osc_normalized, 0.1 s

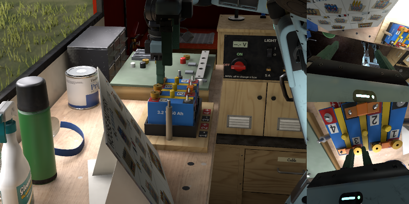R 458 -23 150, 0 0 -100, -6 100 0, 23. L 375 339 345, 0 0 -100, 0 -100 0, 110. Base. Camera 228 1389 669, 16 -91 -39, -99 -17 -2

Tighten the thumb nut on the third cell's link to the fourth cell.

[0.000, 0.000, 0.000, 0.003, 0.006, -0.346, 1.00, 0.000, 0.000, 0.000, 0.000, 0.000, 0.000, -1.00, 0.000, 0.000, 0.000]
